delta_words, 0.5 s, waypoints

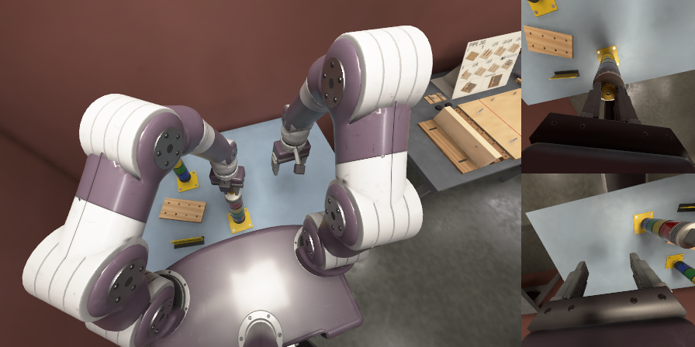R 87 603 368, 0 100 0, -95 0 -30, 76. L -97 660 313, 0 100 0, 99 0 -11, 26. Base. Camera 995, 0 87 49, 100 0 0

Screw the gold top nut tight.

R right 0 L right 0 tipaway 0 open 11
